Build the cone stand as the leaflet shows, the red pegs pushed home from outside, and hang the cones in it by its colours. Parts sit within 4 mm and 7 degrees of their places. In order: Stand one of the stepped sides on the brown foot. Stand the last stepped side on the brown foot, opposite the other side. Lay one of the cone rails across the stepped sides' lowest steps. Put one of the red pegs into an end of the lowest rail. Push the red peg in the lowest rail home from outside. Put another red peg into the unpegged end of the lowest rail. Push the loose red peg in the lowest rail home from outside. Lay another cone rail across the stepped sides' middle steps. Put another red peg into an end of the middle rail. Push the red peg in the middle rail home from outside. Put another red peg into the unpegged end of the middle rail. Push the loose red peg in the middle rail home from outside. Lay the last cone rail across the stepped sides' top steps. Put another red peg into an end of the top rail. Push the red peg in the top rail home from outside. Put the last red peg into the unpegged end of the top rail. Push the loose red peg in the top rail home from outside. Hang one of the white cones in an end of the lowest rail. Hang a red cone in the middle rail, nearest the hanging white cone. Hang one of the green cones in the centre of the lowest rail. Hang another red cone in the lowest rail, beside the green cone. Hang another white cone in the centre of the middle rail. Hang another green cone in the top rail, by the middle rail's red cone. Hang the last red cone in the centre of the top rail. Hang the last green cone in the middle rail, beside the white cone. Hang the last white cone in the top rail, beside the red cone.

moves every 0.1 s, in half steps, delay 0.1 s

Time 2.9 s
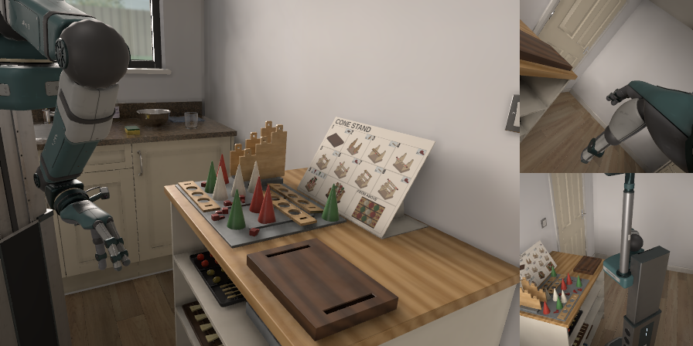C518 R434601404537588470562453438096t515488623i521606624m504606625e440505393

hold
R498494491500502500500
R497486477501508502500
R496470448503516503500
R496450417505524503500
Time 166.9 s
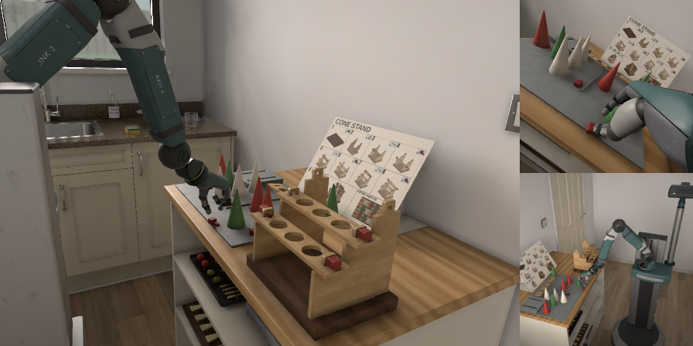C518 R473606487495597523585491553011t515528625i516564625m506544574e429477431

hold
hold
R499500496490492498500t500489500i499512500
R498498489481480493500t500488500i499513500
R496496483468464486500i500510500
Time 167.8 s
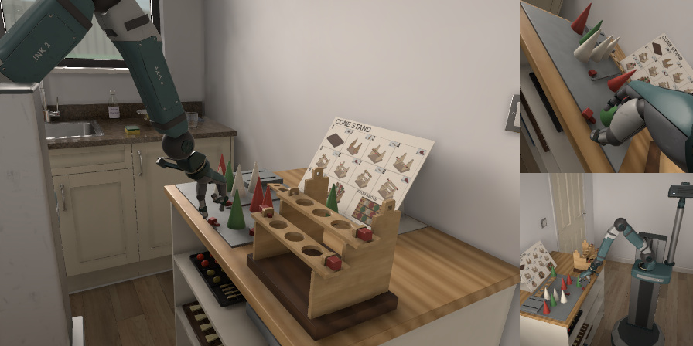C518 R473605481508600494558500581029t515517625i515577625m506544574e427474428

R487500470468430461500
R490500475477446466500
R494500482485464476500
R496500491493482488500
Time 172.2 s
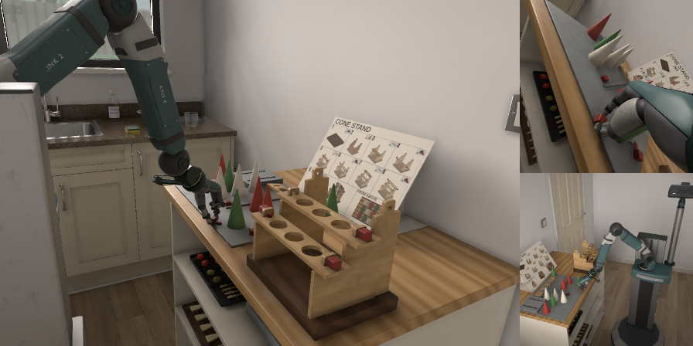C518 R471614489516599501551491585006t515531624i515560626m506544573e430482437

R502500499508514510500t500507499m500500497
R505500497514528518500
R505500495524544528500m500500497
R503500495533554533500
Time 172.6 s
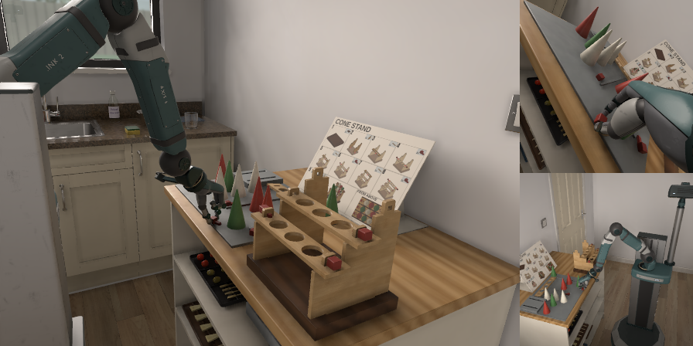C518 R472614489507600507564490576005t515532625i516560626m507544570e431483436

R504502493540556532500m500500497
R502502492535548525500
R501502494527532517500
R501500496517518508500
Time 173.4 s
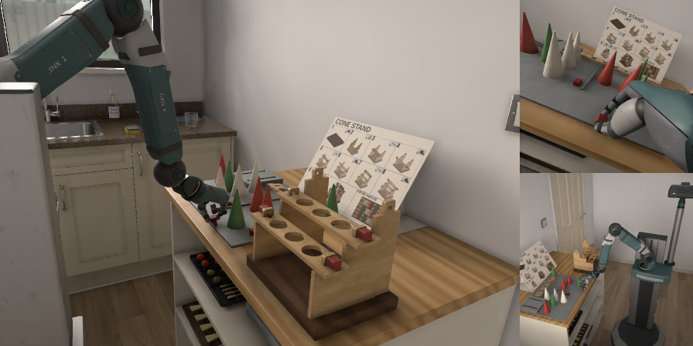C518 R472613488493592537591491539005t515532625i516560626m507544566e433484436

R500438498491492496500
R507422506489490495500t502507498
R518406519491490496500
R529394534495492497500
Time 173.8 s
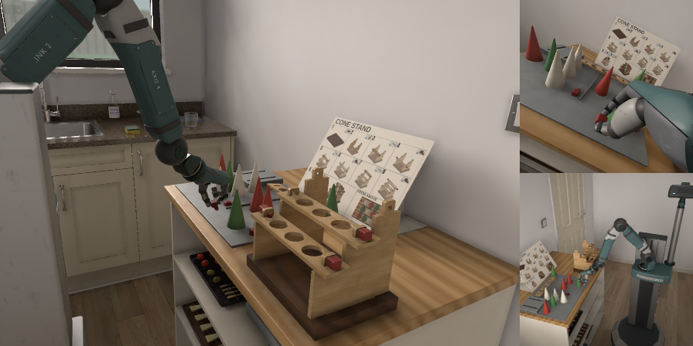C518 R473599489494595532589491545005t515532625i516560626m507544566e427475429

R535390543496496499500
R538390548496496499500
R538396546
R534414539
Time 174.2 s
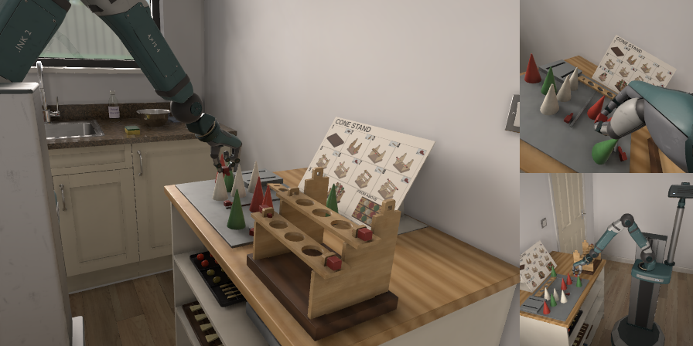C518 R480576498494596528587491548005t516532625i516561626m507544566e419467421

R524440528
R513468515
R504488507
hold
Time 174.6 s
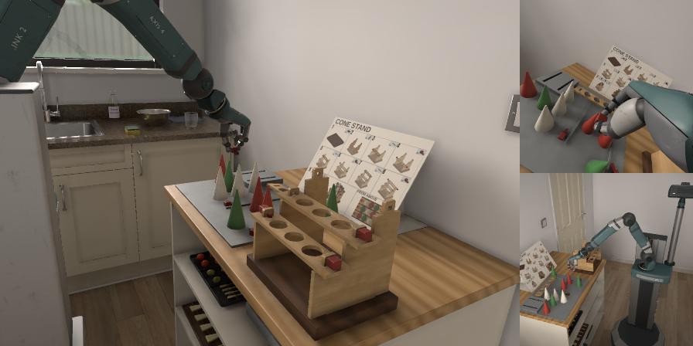C518 R485565503494596528587491549005t516532625i516561626m507544566e417465419

R500500500
hold
B497500500
B488500500
B475500500
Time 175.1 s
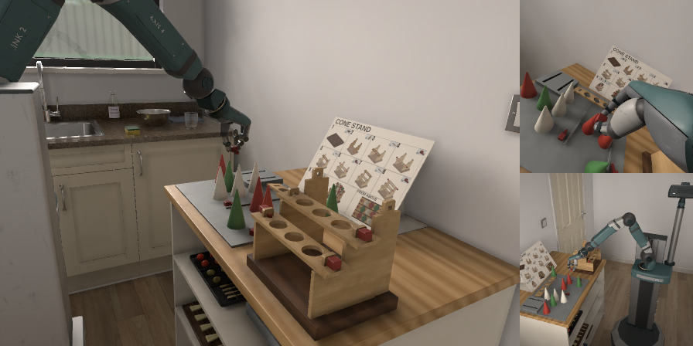C518 R485565503494596528587491549005t516532625i516561626m507544566e417465419

B462500500
B451500500
B443500500
B438500500
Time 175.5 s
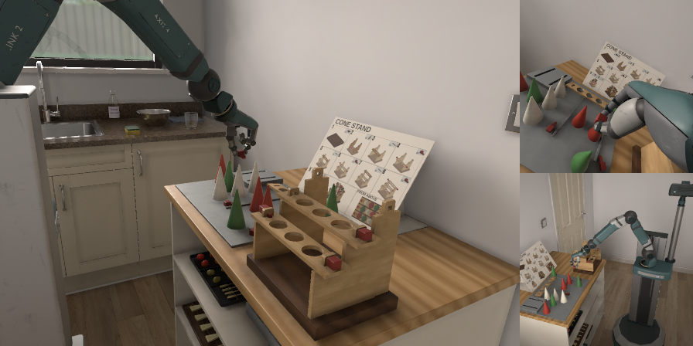C518 R491565490494596528587491549005t516532625i516561626m507544566e424465406

B435500500
B435500500
B439500500
B445500500
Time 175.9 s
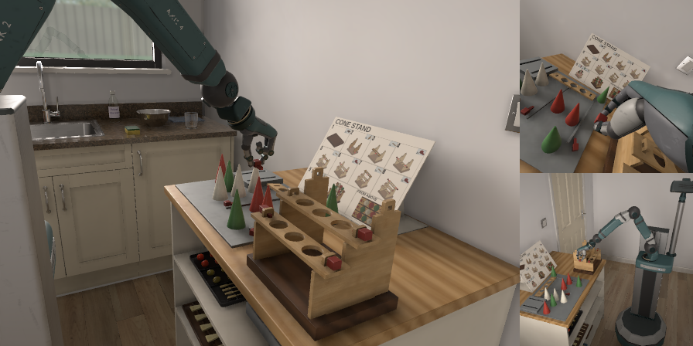C518 R503565465494596529587491548005t516532625i516561626m507544566e436465381

B454500500
B465500500
B478500500
B490500500
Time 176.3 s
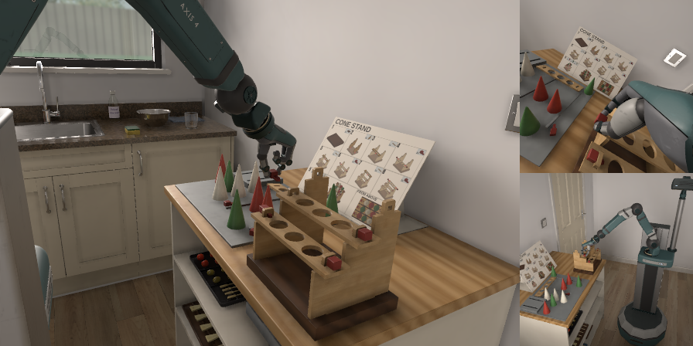C518 R512565447494596529587491548005t516532625i516561626m507544566e444465363

hold
hold
hold
hold
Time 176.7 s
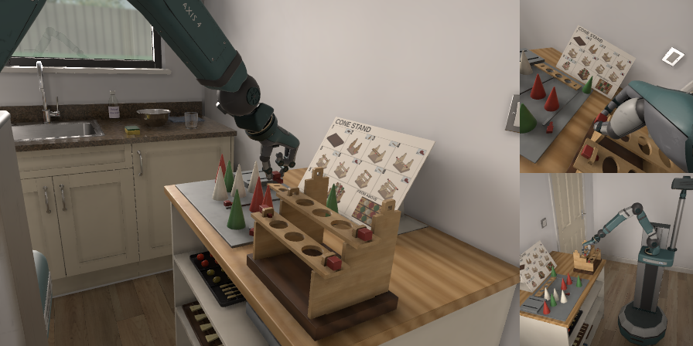C518 R513565445494596529587491549005t516532625i516561626m507544566e446465361

hold
Rt499507498
hold
hold
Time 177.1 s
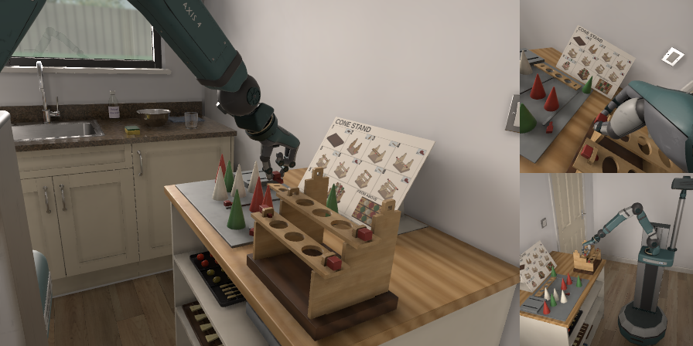C518 R513565445494596529587491549005t516532625i516561626m507544566e446465361

R508500510t501510497i502490497
R515502522500500500500t501514496i502486496m500501499
R525508535t502514496m500501498
R526516537m500500497
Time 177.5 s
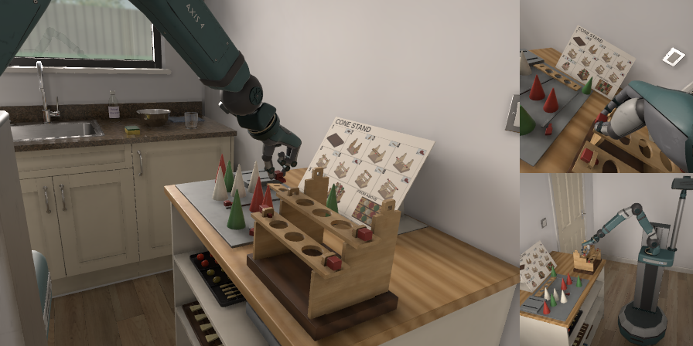C518 R515565447494596529587491549005t515533624i516560626m507544566e447466363

R518524527m500500498
R507526512
R501516502
hold
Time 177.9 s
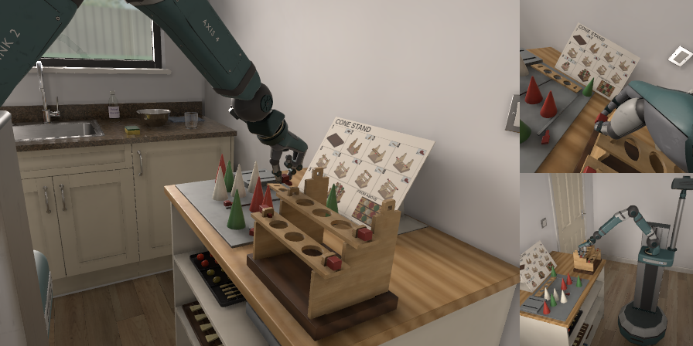C518 R518570453493596529587492549005t515533624i515560626m507545564e451470368

hold
R500506498504504501500
R501514496505506503500
R502514492
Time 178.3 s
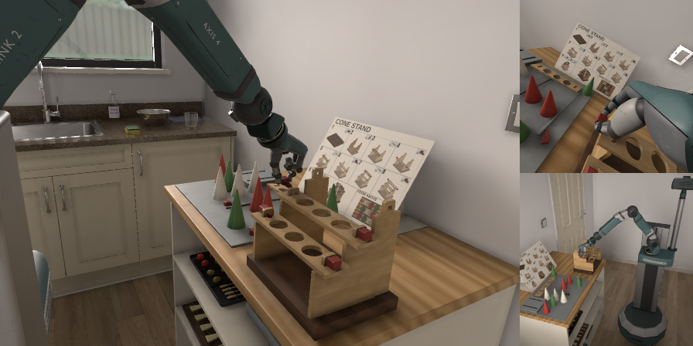C518 R518571453493595530587491548005t515533624i515560626m507545563e451471368

R504508491502502500500
R505504489500502500500
R505502489498500500500
R507502487
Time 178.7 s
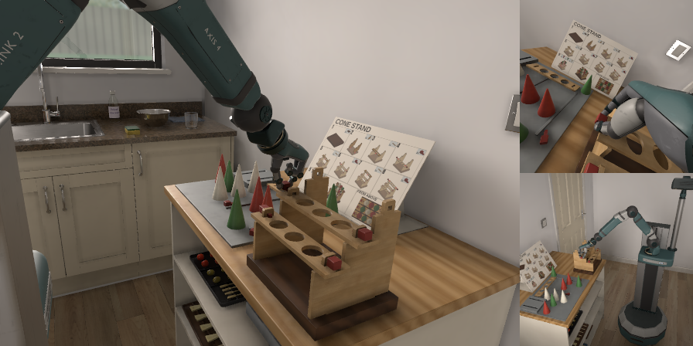C518 R519573451493595531589491545005t515533624i515560626m507545563e452471368

R510502486499500498500
R508500483496500499500
R508500483496500499500
R507500489
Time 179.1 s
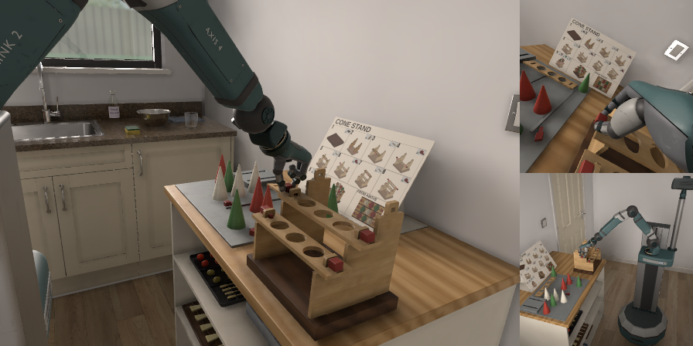C518 R521573448494595529589491546005t516533624i515560626m507545563e453471367

hold
R497500505502500500500
R491500512
R493500511502500500500
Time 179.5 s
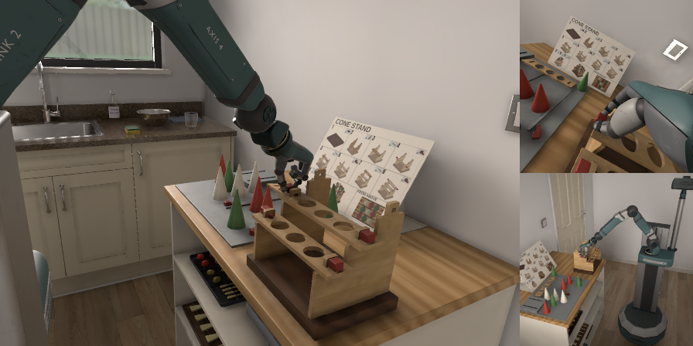C518 R521573448495595529589491546005t517533624i515560626m507545563e453471367

R497500505
hold
Rt499514496i502486495m500500499
Rt500510497i502489496
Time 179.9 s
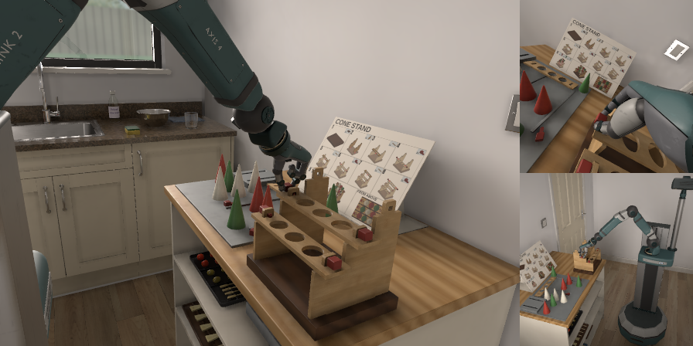C518 R520573449494595530589491546005t516533624i515560626m507545563e452471367

R500500500t500504499i501496499m499500500
Rt501499500i500501500m500500501
Rt500497500i499503500
Rt500496500i499504500
hold
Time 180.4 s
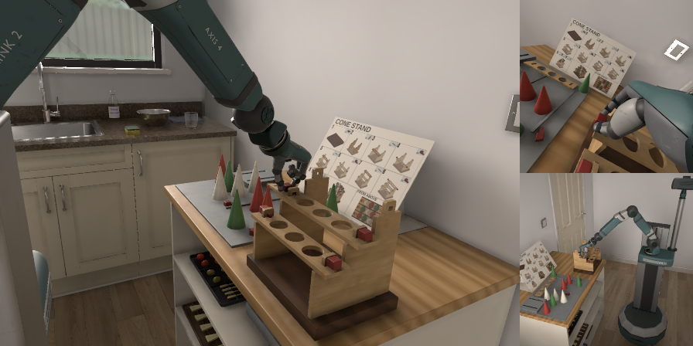C518 R520573449494595530589491546008t516531625i515562626m507545564e452471367

Rt500499500m500500502
Rt500501500m500498504
R500498500m500499503
R500484500t499501500i500499500m500498505
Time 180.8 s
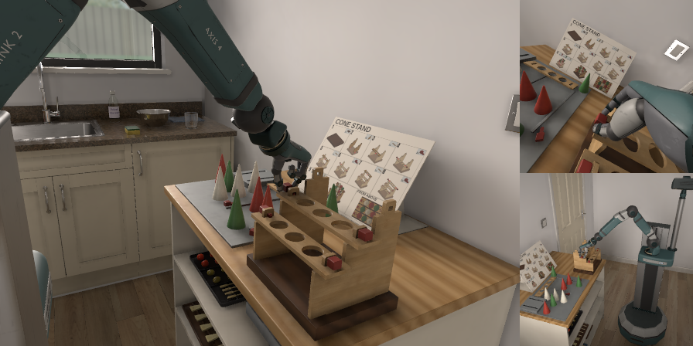C518 R520573449494595530589491546011t516528625i515565626m507544566e452471367

R500470500496498499500t499496499i500504499m500498504
R500468502487486495500t499487500i500512499m500499504
R499474504476472488500t500488500
R499484506466454479500m499501502
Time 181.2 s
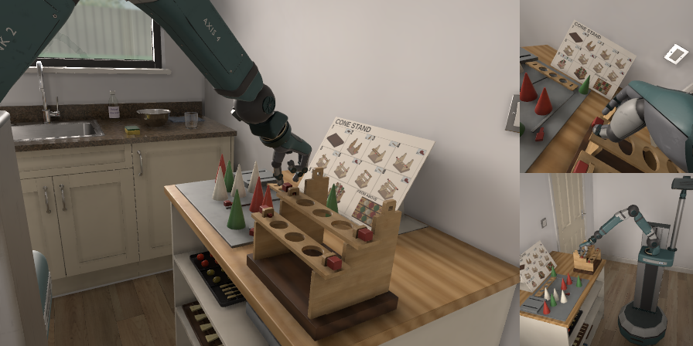C518 R520568449495596526586491550016t515524624i515570625m507542571e451470366

R497492505460442472500m499502503
R495498505461436466500
R493500504464434460500
R492502500470434456500
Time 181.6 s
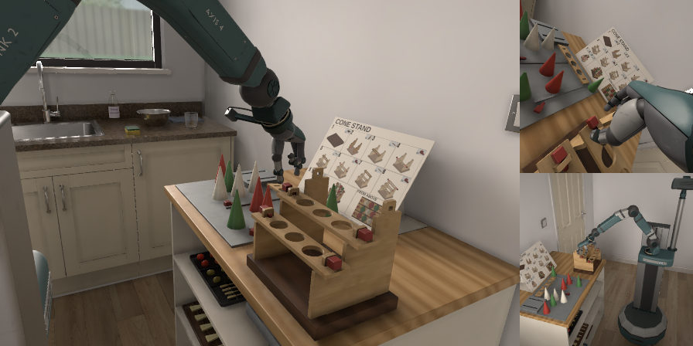C518 R520566449509600500560494580029t515517624i515577625m506543574e451470367

R490502498473436450500
R491502496478438445500
R489504495484442439500
R492508492491448434500
